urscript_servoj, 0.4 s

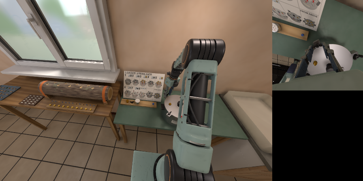R joints 5 43 -5 87 4 49 -43, 585 -82 190, 1 0 -100, 52 -85 1, 40. Torso joints 439. Base. Camera 0 143 797, 70 7 -71, 11 -99 0
servoj([0.0904, 0.7589, -0.0806, 1.5236, 0.0701, 0.8548, -0.7426])
rq_move(181)
set_torso([0.439])
set_base([0.000, 0.000, 0.0000])

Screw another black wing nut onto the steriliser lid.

servoj([-0.0701, 0.7819, -0.3062, 1.5222, 0.2766, 0.8775, 0.0253])
rq_move(199)
set_base([0.000, 0.000, 0.0001])
